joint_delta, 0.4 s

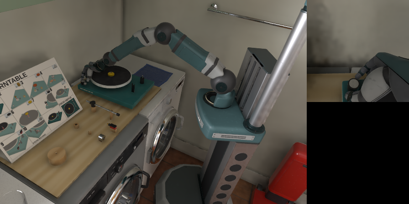R joints 22 57 75 2 44, 770 -255 928, 41 28 -87, 56 -83 0, 21, tips 16 22 124, 15 72 126, 6 44 73. Torso joints 670. Base. Camera 427 886 1678, -5 -80 -60, -100 0 9

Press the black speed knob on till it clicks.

R496501435612356501t500500500i500500500m500500500 B500500500
